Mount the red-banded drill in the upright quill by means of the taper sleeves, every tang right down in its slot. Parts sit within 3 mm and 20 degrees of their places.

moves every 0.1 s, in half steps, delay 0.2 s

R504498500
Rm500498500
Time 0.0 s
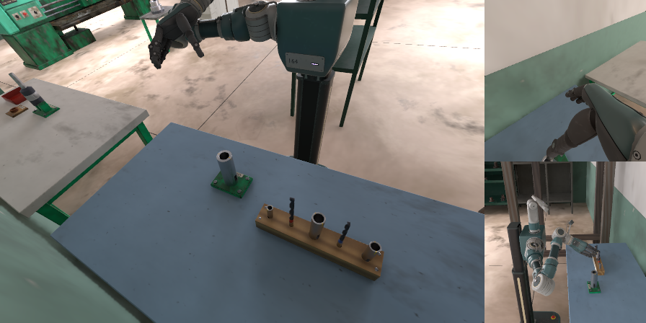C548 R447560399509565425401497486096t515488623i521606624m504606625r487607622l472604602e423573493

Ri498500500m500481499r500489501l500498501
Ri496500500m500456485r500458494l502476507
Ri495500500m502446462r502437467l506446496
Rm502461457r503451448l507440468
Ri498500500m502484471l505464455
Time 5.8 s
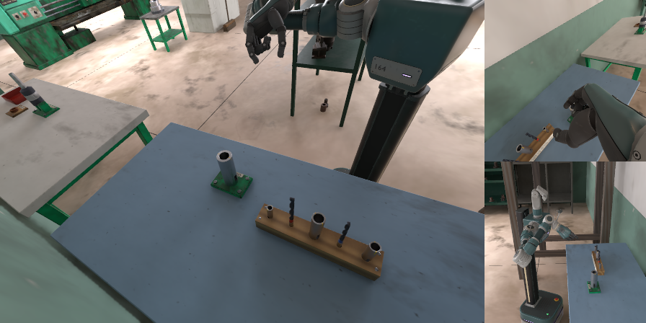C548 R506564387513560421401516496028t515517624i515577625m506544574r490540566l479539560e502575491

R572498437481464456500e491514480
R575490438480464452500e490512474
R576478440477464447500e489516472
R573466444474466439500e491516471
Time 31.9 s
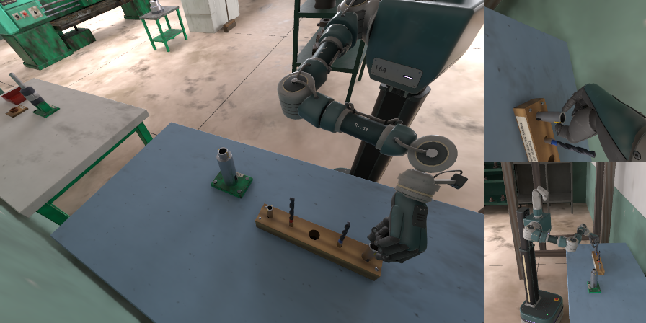C548 R555638299451587500500500400012t515528625i515566626m506544574r490540566l479539559e524591386

Rt501509497i502491497m500500498r500500498l500500499
Rt501514495i502486495m500500497r500500497l500500497
Rt501516495i502485495m500500497r500500497
Rm500500497r500500497l501500497
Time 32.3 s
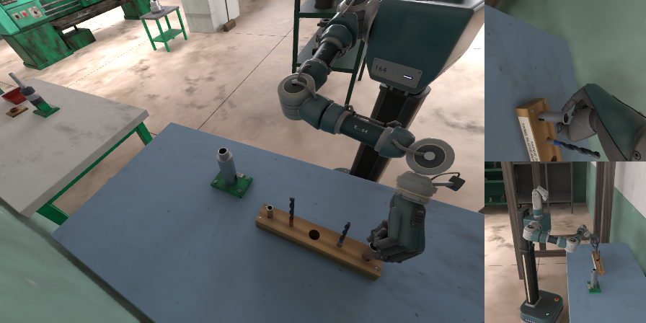C548 R555638299451587500500500400010t515529624i515564625m506544573r490540565l479539559e524592387

Rm500500497r500500497
Rt502515496m500500497r500500497l501501498
Rm500500497r500500497l500500498
hold
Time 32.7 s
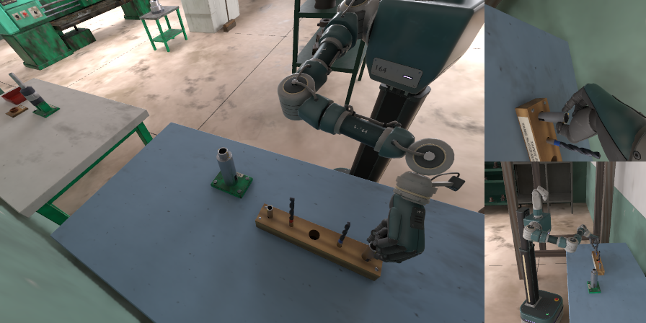C548 R555638299451587500500500400009t515530624i515563625m507544569r490540561l479540555e524592387

Rm500500497r500501497l500500498
hold
R501496502m500500497l500501498
R501488502
R501476502500498500500m500501498r500501499l500501499
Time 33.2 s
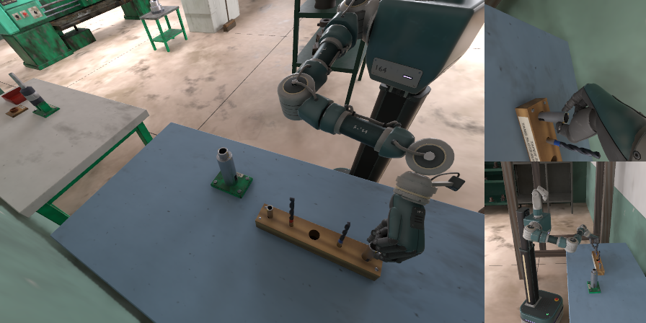C548 R555638299451587500500500400009t515530624i515563625m507544565r490541557l479540552e524592387

R503456501e494472496
R502438504500496500500e488462499
R502418508500492500500r499502499l500501500e484458503
R497406512500490500500e476438509
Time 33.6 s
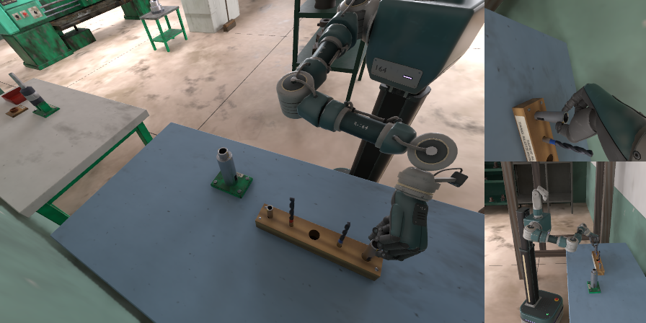C548 R555631299451587500501500400010t516530624i515563625m507545563r490542556l478541551e522586386

R491404524500488500500e466414518
R488406535500486500500
R480416551500482500500
R472428564500478500500
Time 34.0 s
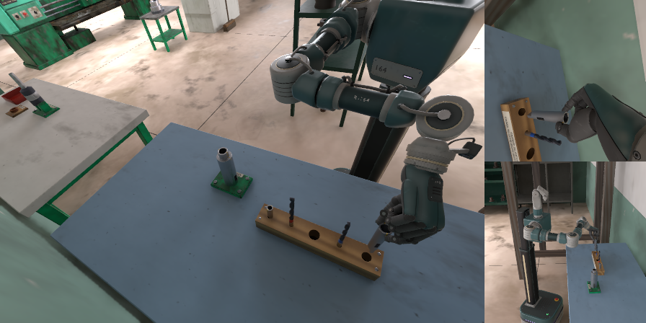C548 R553612302451587496509500400010t516530624i515563625m507545563r490543556l478542551e516572390

R465444576500476500500e439448582
R463458586500474500500e437462596
R459470592500472500500e439498606
R453484593502470499500e445520614
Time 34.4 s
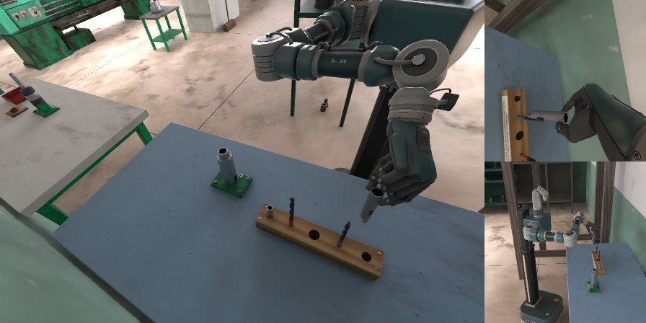C548 R547598316453587487526500403010t516530624i515563625m507545563r490543556l478542551e503564407

R448490591502470499500t500515495
R444494588500472500500
R437496583500472500500
R432498576502470499500
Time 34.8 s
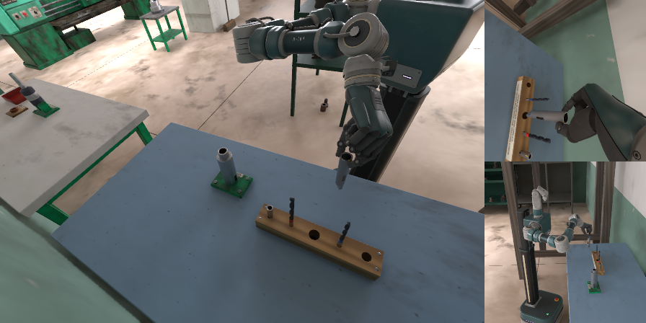C548 R537595335457587477546500411010t516530624i515564625m507545563r490543556l478542551e493568433

R424496569502468499500
R419496562500468500500
R414494556500470500500
R411494551501470502500e512508572
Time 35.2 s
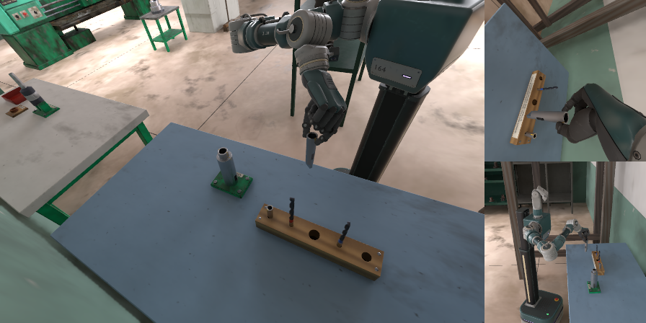C548 R521594351463588469565500424010t515530624i515564625m507545563r490543556l478542551e492572459

R409494545501470502500
R407494542500470500500
R402494537500470500500
R403494532499470503500
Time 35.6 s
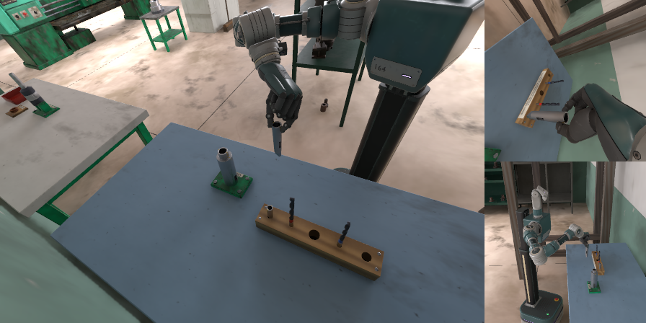C548 R501593362471588462580500440010t515530624i515564625m507545563r490543556l478542551e494575470

R405494529499470503500
R408494525501472502500
R421494519501478502500
R436494515501482502500e494486468
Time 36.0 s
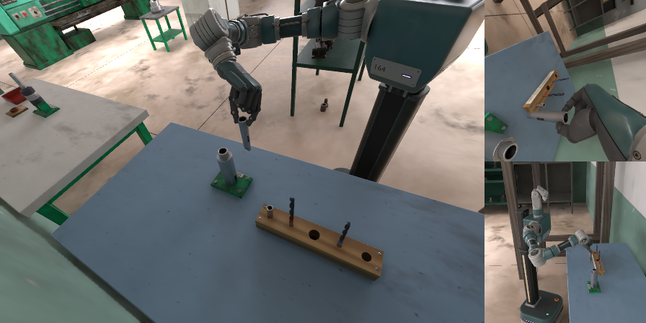C548 R480593369480587456591499458010t515530624i515564625m507545563r490543556l478542551e494576467

R457496511501488502500
R474496506501492502500
R490498502
hold
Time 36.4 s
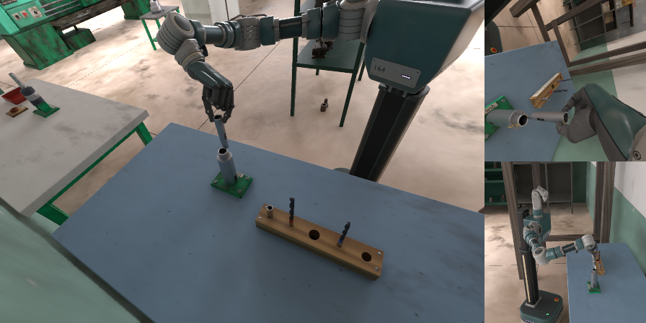C548 R467592373486588454595499469010t515530624i515564625m507545563r490543556l478542551e492574462

hold
hold
hold
hold
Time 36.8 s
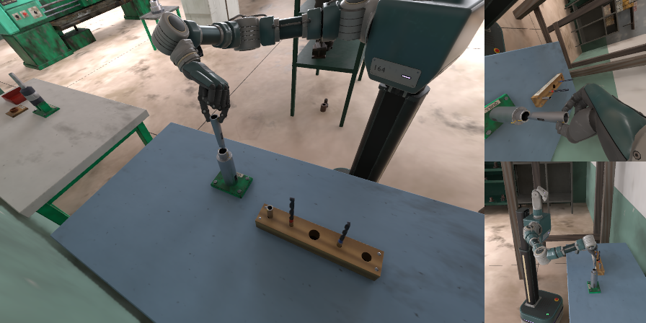C548 R466592373486588454596500470010t515530624i515564625m507545563r490543556l478542551e492574461

R505498497
hold
hold
hold
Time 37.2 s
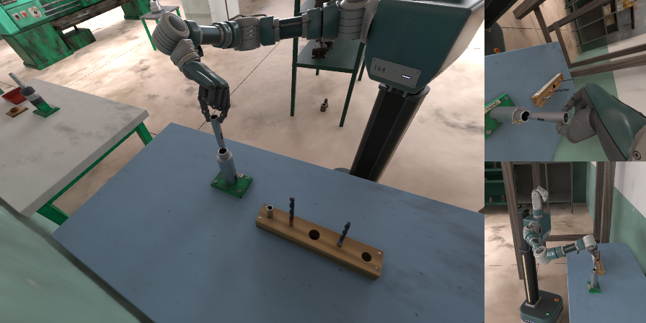C548 R466592373486588454595500470010t515530624i515564625m507545563r490543556l478542551e492574461

R500500500500498500500
R500506500500496500500
R499512498500494500500
R497514499499494498500
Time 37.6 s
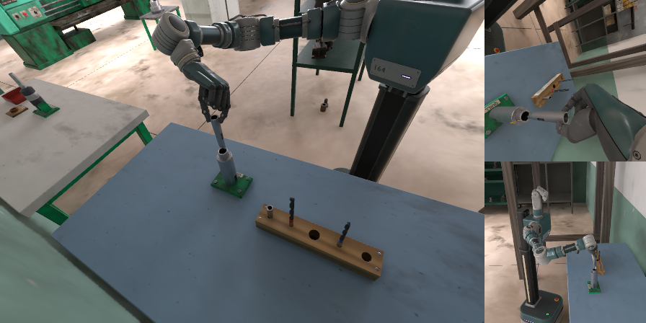C548 R466593372486588454596500471010t515530624i515564625m507545563r490543556l478542551e492574461

R497514499
R502514499
R504510498
R504506500
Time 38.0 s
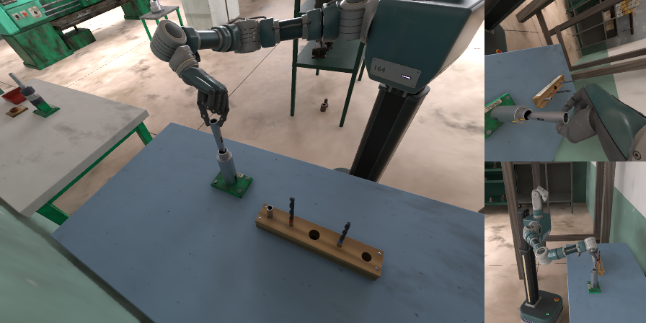C548 R465596372489588453597499474010t515530624i515564625m507545563r490543556l478542551e492576459

R503502501
hold
hold
hold
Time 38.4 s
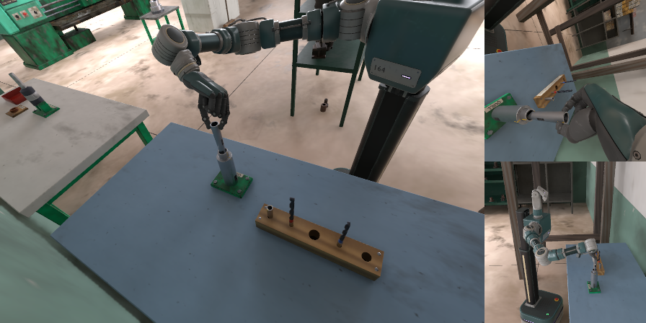C548 R465598372489588453597499474010t515530624i515564625m507545563r490543556l478542551e492576460

R504504498
R504512500
R504516500
R504514500
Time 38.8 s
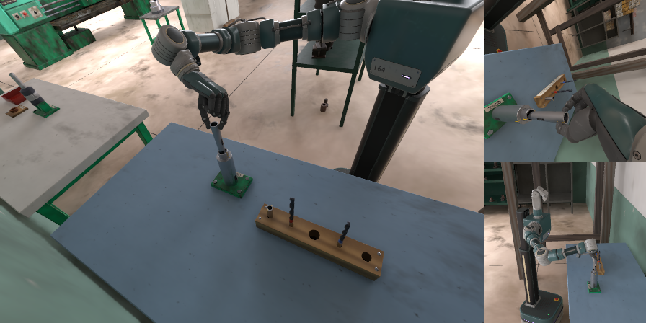C548 R465599372489588453597499474010t515530624i515564625m507545563r490543556l478542551e492577460

R504514500
R504514500
R503508501
hold
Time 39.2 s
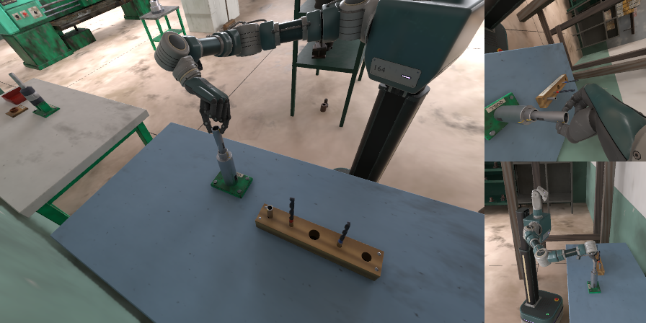C548 R465603372489588453597499474010t515530624i515564625m507545563r490543556l478542551e493579460

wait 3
Rt500507498i501492498
Rt500499500i500499500
Ri500501500
Rt500499500i500501500
Rt500498500i500502500
hold
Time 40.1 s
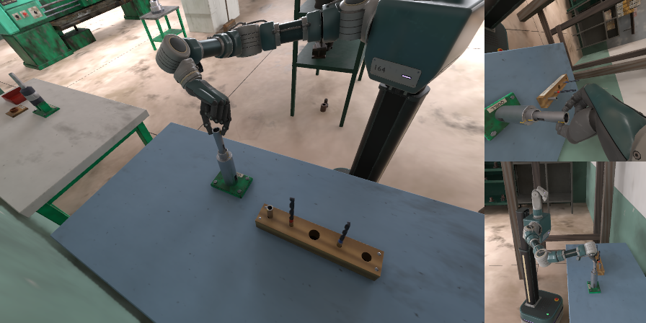C548 R465603372489588453597499474013t515528624i515566625m507545563r490543556l478542551e493579460

Ri500501500
Rt500498500m500499502r500499502l500499501
R504486500i500501500m500499506r500498504l501498503
R507462501501500502500r501497505l501498506
R495456504i500501500m500500503r500499506l500499504
R473472508499500503500m500498504l500500502
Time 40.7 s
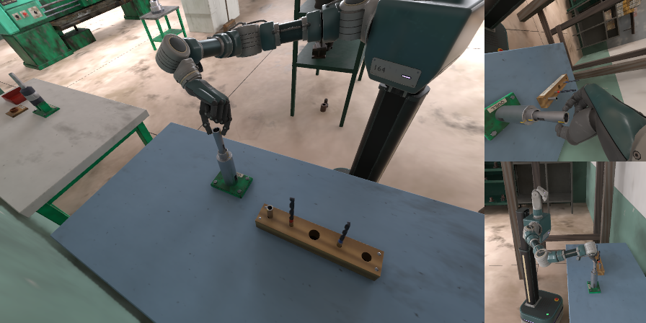C548 R465601373489588453597499474016t515526624i515568625m507544567r490542559l478540553e493578460

R467490509m500499504r500501503l500500502
Rr500500502
R498498501m499500502r500500502
Rm499501502l501500501
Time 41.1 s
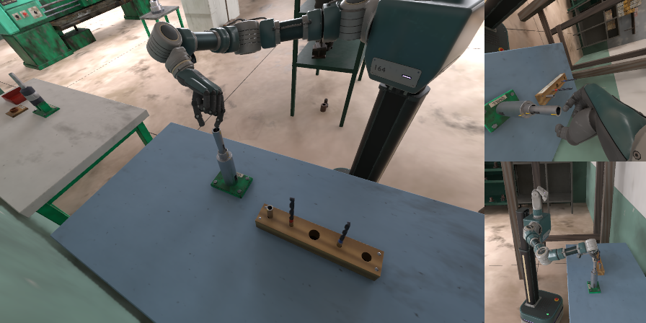C548 R460597374488587453597500474016t515525624i515569625m507542572r490541564l478540557e492575458

Rr500499501l501500501
R503502501
R503510501l500499501e498496501
R500518500m500500501
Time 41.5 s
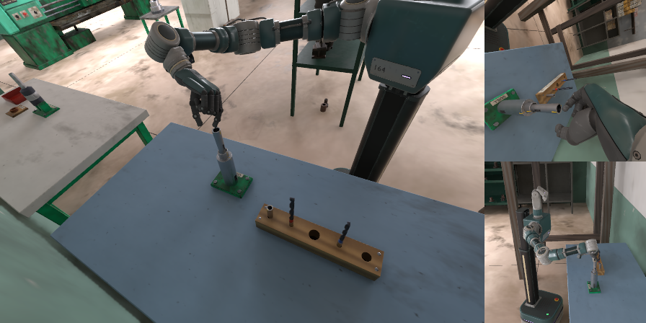C548 R460596374487587453597500474016t515525624i515569625m506543573r490540566l479540559e492575458

R500520500
R502522499
R502522499
R500524500
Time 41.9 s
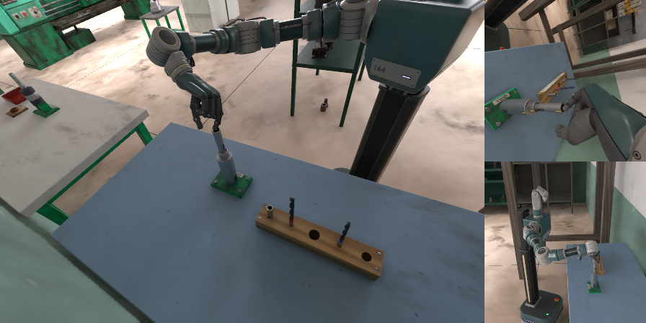C548 R459600374487587453597500474016t515525624i515569625m506543574r490540566l478539560e492576458

R501532502
R500544500
R499554498503498501500
R498558496i501498500
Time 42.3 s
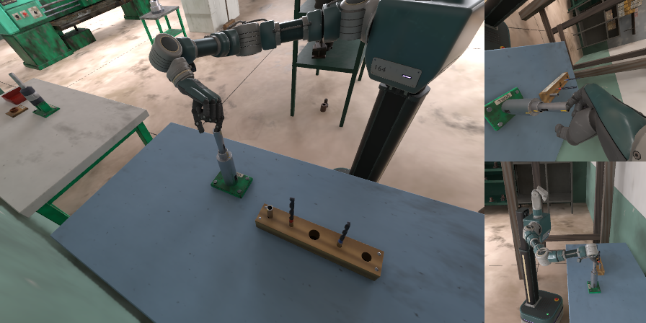C548 R460604375488587452597499474017t515525624i514570625m506543574r490540566l478539560e493579459

R501558497i501497500
R502554499502498504500
R499548498i501496500
R499538498i502496500
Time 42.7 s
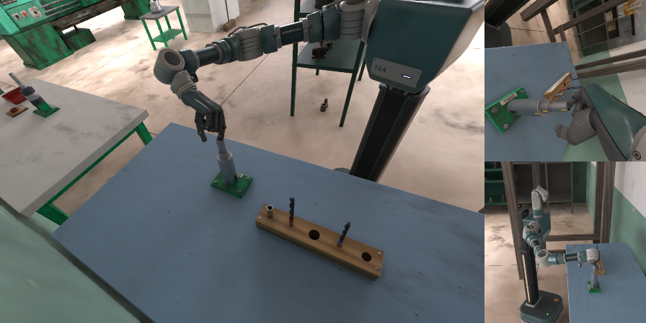C548 R459614374489587452597499476017t515525624i514571626m506543574r490540566l478539560e493583459

R501524497
Ri502495499
R502512499
hold
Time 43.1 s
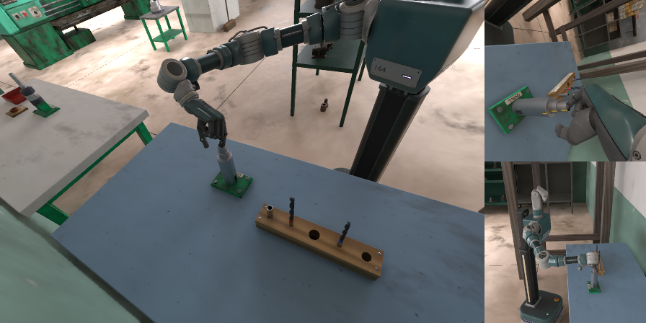C548 R459618374489587452597499477017t515525624i515570626m506543574r490540566l478539560e493584458

hold
R500512500
R500516500i501495499
R500524500
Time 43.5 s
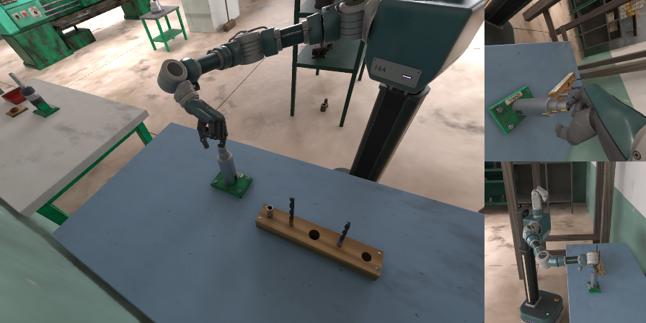C548 R459618374489587453597499477016t515525624i515570625m506543574r490540566l478539560e493584458

R500530500
R500530500e502504504
Ri502494500
R499526498
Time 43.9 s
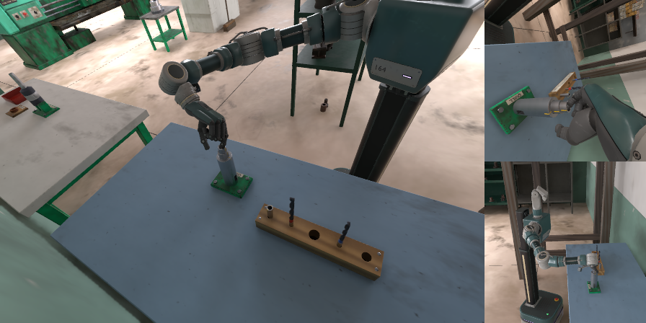C548 R459620374490587452597499477016t515525624i514569625m506543574r490540566l478539560e493585458

hold
hold
R499500498t500498501i502495500
R500472496i502496500
R510450473502498504500t500499500i502495499
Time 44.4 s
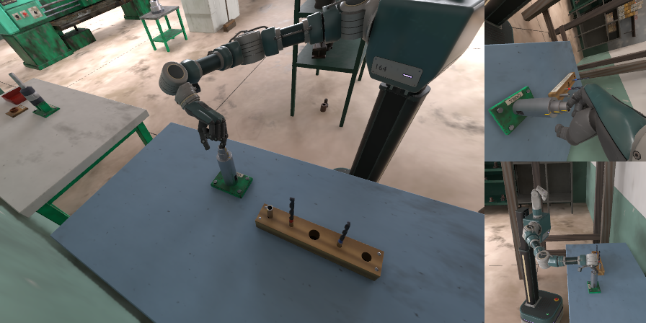C548 R459620374490587453597498476017t515525624i515570626m506543574r490540566l478539560e493584458

R522442448
R532470421499496503500i499500500
R535500406501496502500i498504500e499492428
R543518403500496500500
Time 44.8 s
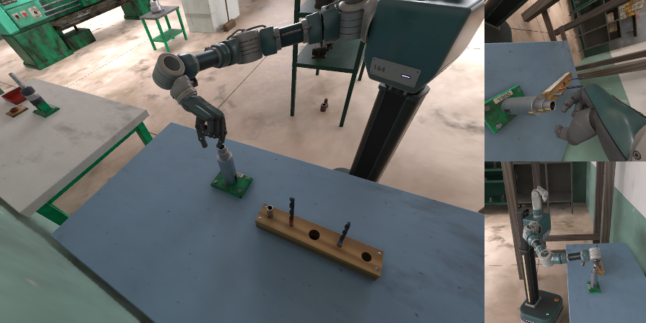C548 R462611364490588453598500478016t515524624i517566625m506543574r490540566l478539560e492581450

R553520411500496500500i499503500
R567522422500494500500
R580520431
R591520444501496502500e506514480
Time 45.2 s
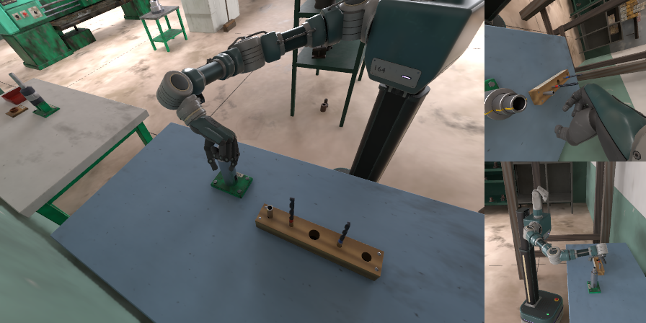C548 R473616345492588453598500482018t515524624i515570625m506543574r490540566l478539560e493583437

R594524456501496502500
R589536465500494500500
R579552472
R552560480499496498500
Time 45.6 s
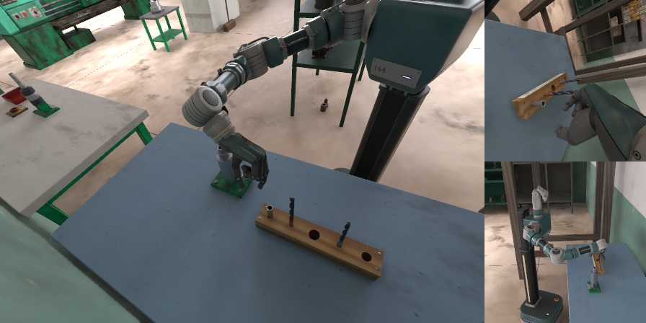C548 R492622334492588453599501485018t515524624i515570625m506543574r490540566l478539560e495587433

R524558491500496500500
R507536497
hold
R504498500500500500500
